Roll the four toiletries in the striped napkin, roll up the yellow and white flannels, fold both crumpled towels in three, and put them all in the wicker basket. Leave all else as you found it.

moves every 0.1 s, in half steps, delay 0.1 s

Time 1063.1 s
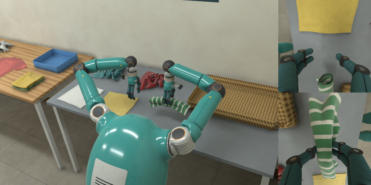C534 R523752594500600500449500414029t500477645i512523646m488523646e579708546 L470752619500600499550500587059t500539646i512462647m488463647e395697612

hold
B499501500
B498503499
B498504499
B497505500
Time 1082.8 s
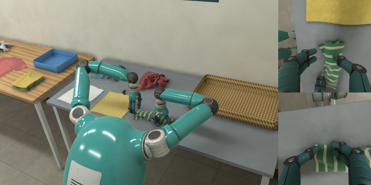C534 R508784576500600500417499556020t500483642i512520644m488520644e568719529 L470770601499600499550501586041t500530645i512471646m488471646e399695618

R502502499t500510497i500490498m500490498
R500504500t500501502i500496501m500497501
R500506500t500496504i500501502m500501502
R500506500t500494505i500503503m500503503
Ri500504503
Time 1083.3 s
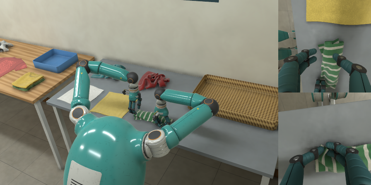C534 R508785576499600501417499556004t500490641i512511643m488511643e568719529 L470770601499600499550501586041t500530645i512471646m488471646e399695618

Rt500495503
Rt500493503i500506502m500505502
Rt500489503i500509502m500509502
Rt500488503i500511502m500510502
R502506499t500487503i500510502m500510502
Rt500488503i500509502m500509502
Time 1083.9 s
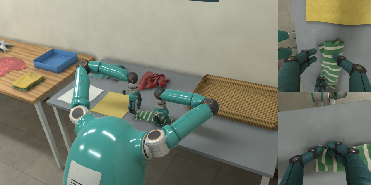C534 R508784576499600501417499556016t500484643i512517645m488517645e568719529 L470770601499600499550501586041t500530645i512471646m488471646e399695618

R502506499t500489503i500508502m500508502
Rt500490503m500506502
Rt500496502i500502501m500502501
R502506499t500508498i500492498m500493498
Rt500518493i500484495m500485495
